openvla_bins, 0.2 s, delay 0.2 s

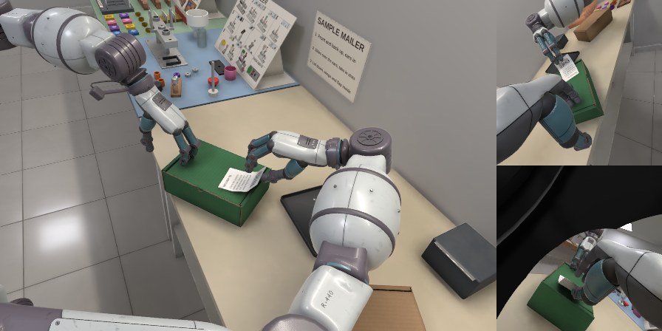R 26 13 816, -60 44 67, -73 -64 -23, 20, tips 21 37 153, 30 79 154, 6 76 154. L -209 -35 894, -13 70 70, -94 -31 14, 78, tips 21 -9 153, 30 -107 154, 5 -107 155. Base. Camera 690, 6 -73 -68

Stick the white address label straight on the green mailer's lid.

128 128 128 128 128 128 40 128 130 128 128 126 128 128 128 128 128 128 128 128 128 128 175 128 128 128 128 128 128 128 128 128 128 128 128
